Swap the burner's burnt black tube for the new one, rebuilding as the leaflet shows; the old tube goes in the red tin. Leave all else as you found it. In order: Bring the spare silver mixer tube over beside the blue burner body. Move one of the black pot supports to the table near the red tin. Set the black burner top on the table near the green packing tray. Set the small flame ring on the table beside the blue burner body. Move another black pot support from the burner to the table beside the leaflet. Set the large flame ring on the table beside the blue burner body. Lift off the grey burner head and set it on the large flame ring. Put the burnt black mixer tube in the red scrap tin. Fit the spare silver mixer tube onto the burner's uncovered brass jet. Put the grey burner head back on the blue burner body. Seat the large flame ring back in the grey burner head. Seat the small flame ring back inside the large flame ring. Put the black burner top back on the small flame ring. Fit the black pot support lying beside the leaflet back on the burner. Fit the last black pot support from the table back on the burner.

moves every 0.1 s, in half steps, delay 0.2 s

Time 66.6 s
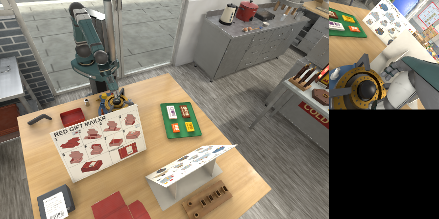C549 R454709447499600500555500417062t515508624i523585625m506585625e389630540

hold
R498518500
R498536500
R500540500
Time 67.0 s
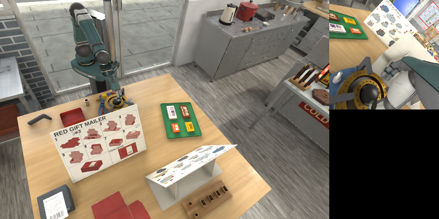C549 R456709447500600500555500417062t515508624i523585625m506585625e390630539

R500534500
R498530500
R498528500
R500516500
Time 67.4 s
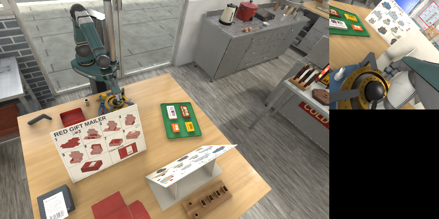C549 R456717447500600500555500417062t515508624i523585625m506585625e391631537

hold
hold
Rt500507500i500494500m500495500
hold
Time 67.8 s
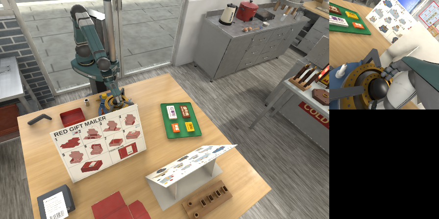C549 R455720447500600500555500417062t515508624i523585625m506585625e392632536

Rm500495500
Rt500504500i500495500m500495500
Rt500504500i500495500m500495500
Rm500495500
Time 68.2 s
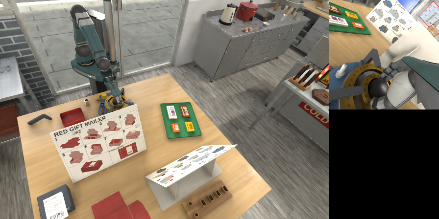C549 R455720447500600500555500417051t515514624i523580625m506580625e392632536

Rt500504500i500496500m500495500
Rt500499500i500496500m500495500
Ri500496500m500498500
Rt501512498i500496499m500495498
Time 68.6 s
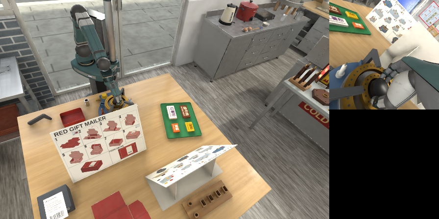C549 R455720447500600500555500417042t515517624i523574625m506574625e392632536

Rt502527494i499491498m500490497
Rt503537489i499486496m499485494
Rt502534490i498485497
Rt502534489i498482496m499482494
R500498500m500483495
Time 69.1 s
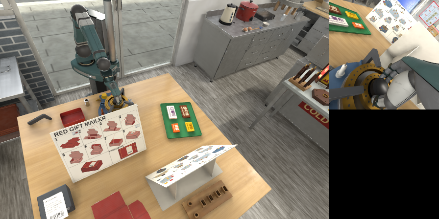C549 R455720447500600500555500417038t516520624i524573625m506573625e392632536

hold
hold
R500474500
R504450503
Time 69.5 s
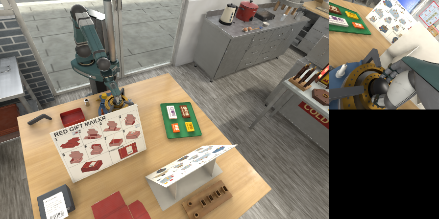C549 R455720447500600500555500417037t516520624i524572625m505572625e392632536

R525444521500494500500
R547456538500488500500
R567474550500482500500
R578496559500480500500
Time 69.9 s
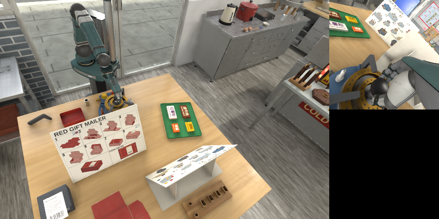C549 R458712449500600500557500418037t515520624i524572625m506572625e390631539

R583512562500480500500
R581520562500480500500
R578530561500480498500
R576540561500482498500
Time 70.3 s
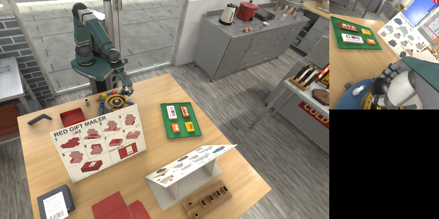C549 R473710461500600500568500427037t515520624i524572625m506572625e394631541

R576546561502482500500
R576546559502484500500
R574546557500484498500
R572548559500484498500
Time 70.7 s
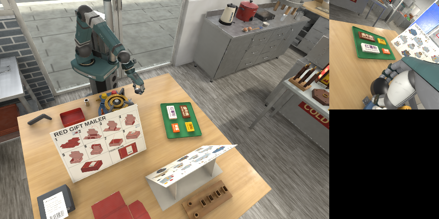C549 R489719473499600500578501437037t515520624i524572625m506572625e401633540

R572548559500484500500
R574548559500484500500
R568550556500486498500
R559552549500488498500
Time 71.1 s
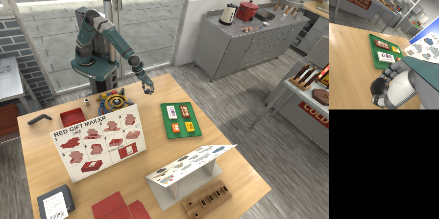C549 R505729485499600500585501447037t515520624i524572625m506572625e411638539

R536554532500492500500
R516554514
R505542505
R501526504
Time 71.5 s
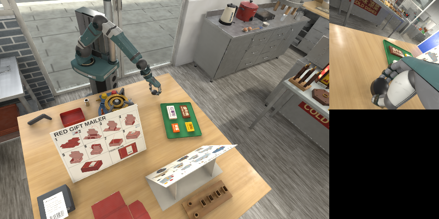C549 R517741494499600500589501455037t515520624i524572625m506572625e421644538

R500512502
hold
hold
Rt501518496i499492498m500492498
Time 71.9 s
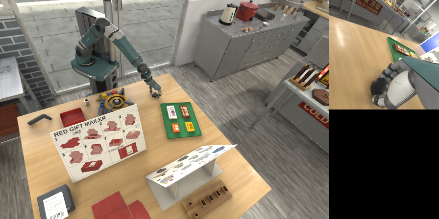C549 R517747495500600500590501456037t515520624i524572625m506572625e424646537

Rt501500500i500499500m500499500
Rt500498500i500502500m500502500
Rt500496500i500504500m500504500
Rt500490500i500511500m500511500
Rt500487500i500516500m500516500
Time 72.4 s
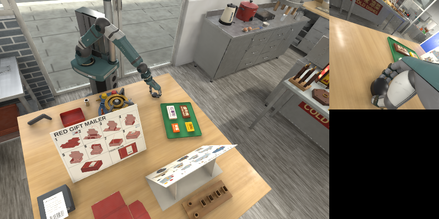C549 R517747495500600501590501455040t515518624i524573625m506573625e424646537

Rt500491500i500516500m501516500
Rt500497500m501513499
R500502500500500500500i500499500
Ri500495500m501504500
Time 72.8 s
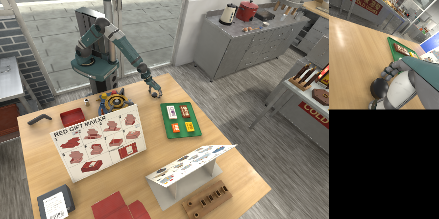C549 R517747495500600500590500455066t515507624i524588625m506587625e424646537

Ri500494500m501501501
Ri500495500m500496501
Rm500494501
Ri500499500m500493501
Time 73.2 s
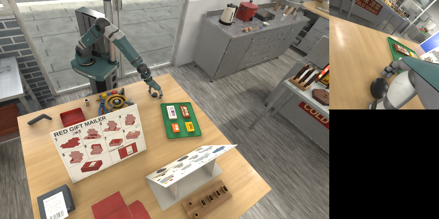C549 R517747495500600500590500455069t515507624i524588625m507594625e424646537

Ri500501500m500493500
R496486501i500501500m499494500
R494460497m499495500
R480438484500504500500
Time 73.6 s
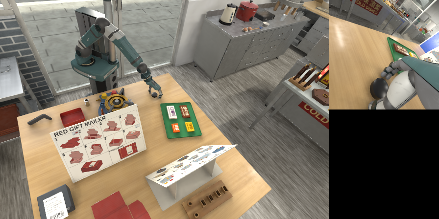C549 R517747495500600500590500455065t515507624i524585625m507589625e424646537

R460432469500510500500m500501500
R444434457500512500500t500491500i500509500m500510500
R435440450500514500500
R430444444500516500500t500493500
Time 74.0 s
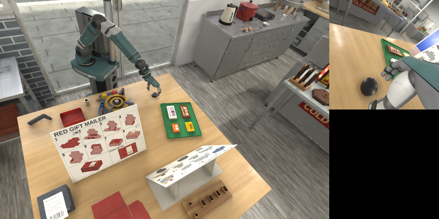C549 R513736492500600500588500452063t515507624i524586625m506585625e417641538

R426446443500516502500
R426446443500516502500
R428446443500518500500
R426450441500518500500
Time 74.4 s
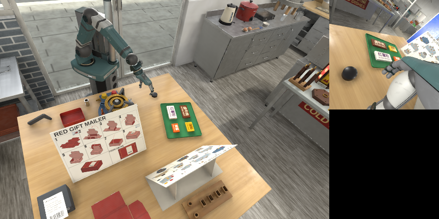C549 R498723480500600500582500443080t515499624i524594625m506594625e406635540

R421454438500518502500
R419464436500518502500
R417474434500520500500
R415486434500522500500
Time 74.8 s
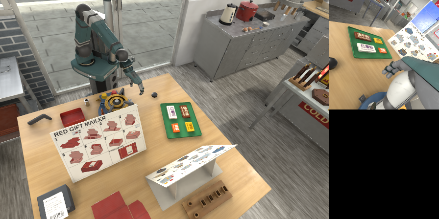C549 R482712468500600500573500432081t515499624i524594625m506594625e397631541

R413494433500520500500
R421500438498518502500
R437500450498514500500
R457500467500510500500
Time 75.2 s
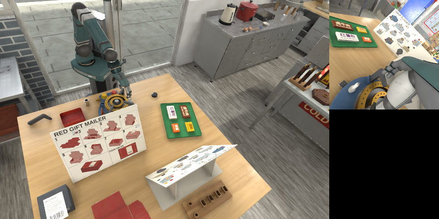C549 R465709455501600500562500421081t515499624i524594625m506594625e391630541

R478500485
hold
hold
hold
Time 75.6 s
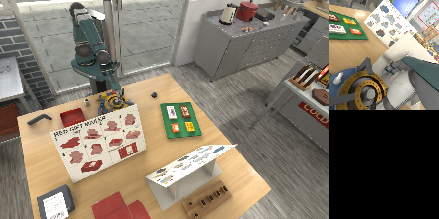C549 R456709448500600500555500417081t515499624i524594625m506594625e389630539

R498500498500500500500
hold
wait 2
R498522498
R498546498
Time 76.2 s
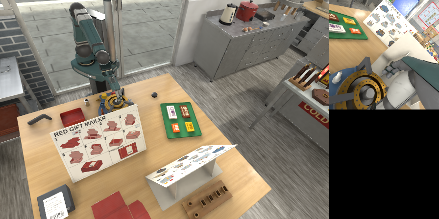C549 R455709447500600500555500417081t515499624i524594625m506594625e389630539

R500556500
R500552500
R498544500
R498536500
